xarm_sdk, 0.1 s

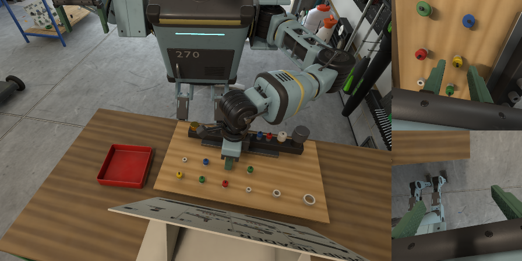R 253 -350 324, 0 0 -100, 0 -100 0, 110. L 542 111 61, 0 0 -100, -99 14 0, 38. Base. Camera 942 42 629, -67 -5 -74, -7 100 -1
right.set_servo_cartesian([252.7, -350.3, 324.3, -180.0, 0.0, 0.0])
right.set_gripper_position(850)
left.set_servo_cartesian([541.9, 110.6, 61.2, -179.7, 0.1, -98.1])
left.set_gripper_position(290)
base.move(0.0, 0.0, 0.0)

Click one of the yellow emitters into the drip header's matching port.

right.set_servo_cartesian([252.8, -350.3, 324.1, -180.0, 0.0, 0.0])
left.set_servo_cartesian([542.1, 110.3, 59.4, -179.8, 0.0, -98.0])
base.move(0.0, 0.1, 0.0)
